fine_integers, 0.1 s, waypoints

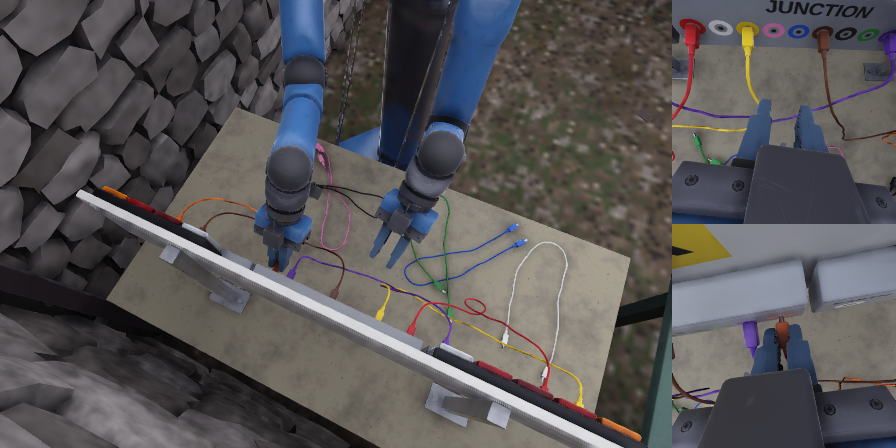R 646 131 270, 49 9 -87, 18 -98 0, 11. L 523 299 296, 67 0 -74, 0 -100 0, 26. Base. Camera 743 393 1042, -27 -26 -93, -59 81 -5
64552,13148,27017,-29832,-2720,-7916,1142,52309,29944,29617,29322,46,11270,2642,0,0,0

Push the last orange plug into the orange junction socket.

66155,13322,26817,-29690,-2686,-8294,42,52306,29982,29537,29299,42,11344,2642,8,1,-1
